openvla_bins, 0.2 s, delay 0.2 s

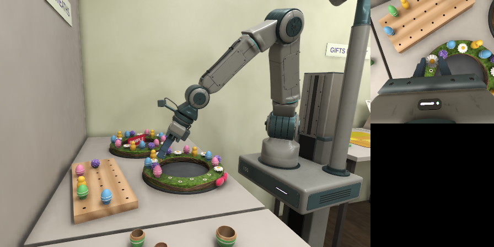R -81 98 723, -53 83 17, 0 -20 98, 33. Base. Camera 358, 3 -98 -19

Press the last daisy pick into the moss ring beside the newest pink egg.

132 142 129 128 128 128 47 128 128 128
